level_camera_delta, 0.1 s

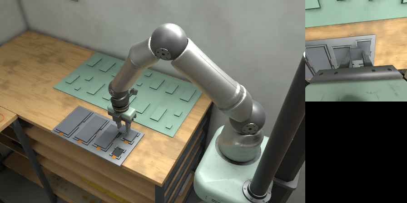R -137 933 830, 1 100 0, 87 0 -50, 35. Base. Camera 990, -1 69 73, 100 1 0

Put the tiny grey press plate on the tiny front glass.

R488500445500500500490 B500500500
